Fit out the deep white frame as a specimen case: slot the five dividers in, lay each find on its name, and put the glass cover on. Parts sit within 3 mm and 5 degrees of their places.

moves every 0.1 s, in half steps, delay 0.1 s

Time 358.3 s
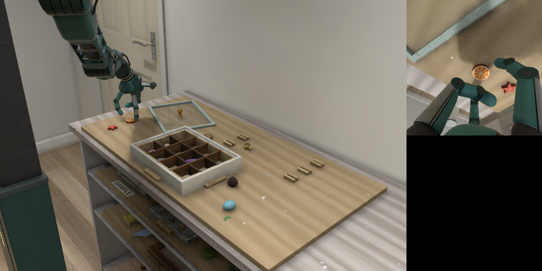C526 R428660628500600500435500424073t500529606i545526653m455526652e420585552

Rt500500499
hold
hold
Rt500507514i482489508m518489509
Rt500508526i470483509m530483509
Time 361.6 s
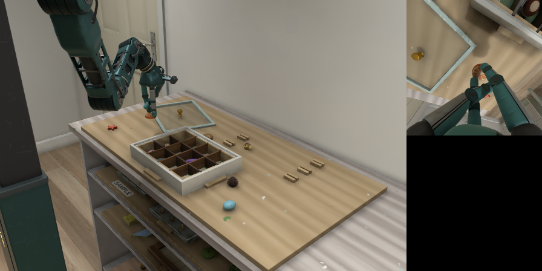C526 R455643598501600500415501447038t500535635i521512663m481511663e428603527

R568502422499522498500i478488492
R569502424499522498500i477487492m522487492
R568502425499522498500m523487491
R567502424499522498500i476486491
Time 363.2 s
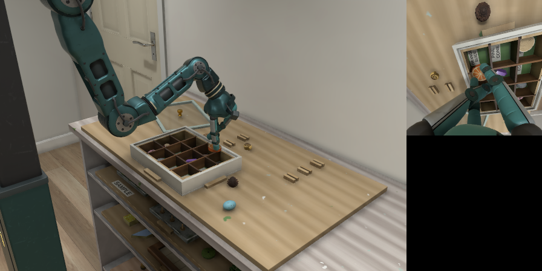C526 R513644533502600500400502510037t500535635i519511663m480512663e441609501

R509500489i467481484m532481485
R503500498m533481485
Ri466480483m533481484
Ri465480482m534480484
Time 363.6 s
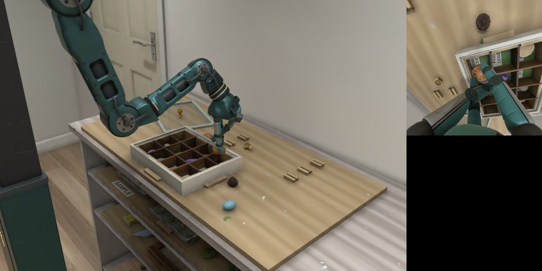C526 R515644530502600500401502512037t500535635i519511663m480512663e442609501

Rm535480483
Ri464479481
Ri463479481m536479482
Rm537479481
R500502500i462478480
R499520498m538478481
R499540498m538478480
R499552498i461478479m539477480
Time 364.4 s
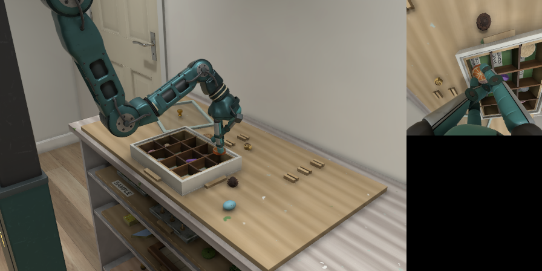C526 R515646530502600500401502512037t500535635i519511663m480512663e442609500

R499554498
R499542498i460477478m540477479
R500526500500500500500
R500512500
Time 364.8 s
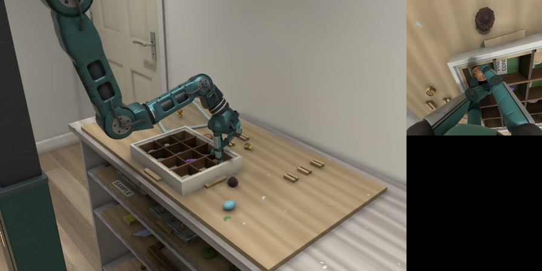C526 R515657530502600500401502512037t500535635i519511663m480512663e440610499

Rm541476478
hold
hold
hold
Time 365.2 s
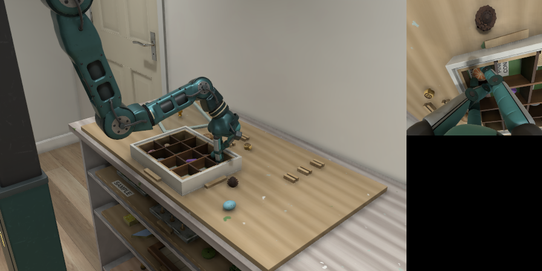C526 R515658530502600500401502512037t500535635i519511663m480512663e439610499

R503500501
hold
hold
R502500499
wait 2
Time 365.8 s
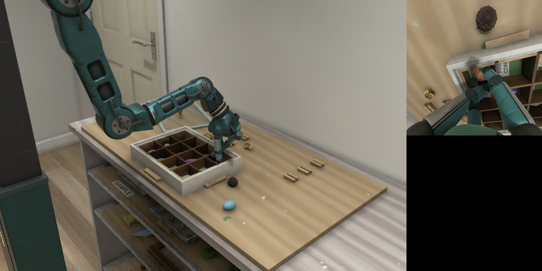C526 R515658530502600500401502512037t500535635i519511663m480512663e440609499

hold
Ri507504501m492505501
Ri508505501
hold
Ri508505501m492505501
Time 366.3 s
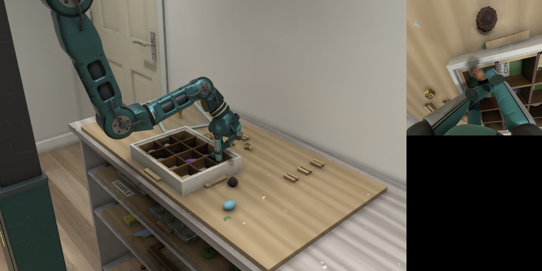C526 R515658530502600500401502512044t500535635i523513663m475514663e440609499

Ri508505501m492505501
Ri508505501m492505500
Ri508505500m492505500
Ri508505500m492504500
